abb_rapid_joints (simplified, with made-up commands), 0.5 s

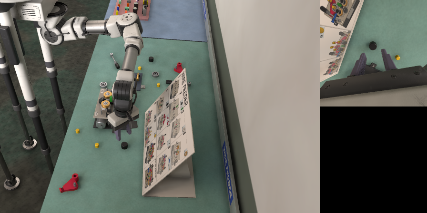R joints 6 106 99 89 74 82 -47, 597 -433 81, 0 0 -100, -71 -70 1, 41. Torso joints 571. Base. Camera 712 -1241 1016, 1 72 -69, 100 4 7
MoveAbsJ [6.3,105.8,98.5,88.8,73.6,81.8,-47.5], v10, fine, tool0;
g_MoveTo 40.9;
Set_torso [570.5];
Set_base [0.0,0.0,0.0];

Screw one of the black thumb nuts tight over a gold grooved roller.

MoveAbsJ [6.6,104.8,99.4,88.8,74.7,80.8,-47.5], v20, fine, tool0;
Set_base [0.0,-0.1,0.0];
